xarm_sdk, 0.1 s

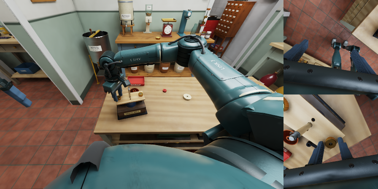R 485 -49 148, 0 0 -100, -70 71 0, 36. L 421 292 300, 0 0 -100, 0 -100 0, 110. Base. Head -23 46. Camera 104 -31 532, 64 -27 -72, -39 -92 0
right.set_servo_cartesian([484.5, -49.1, 148.1, 179.9, 0.0, -135.4])
right.set_gripper_position(281)
left.set_servo_cartesian([420.8, 292.0, 299.6, -180.0, 0.0, 0.1])
left.set_gripper_position(850)
base.move(0.0, 0.0, 0.0)
head.move(-22.8, 45.8)

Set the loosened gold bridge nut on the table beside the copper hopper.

right.set_servo_cartesian([484.5, -49.1, 148.2, 179.9, 0.0, -162.4])
right.set_gripper_position(280)
left.set_servo_cartesian([420.8, 292.0, 299.7, -180.0, 0.0, 0.1])
head.move(-22.7, 45.7)
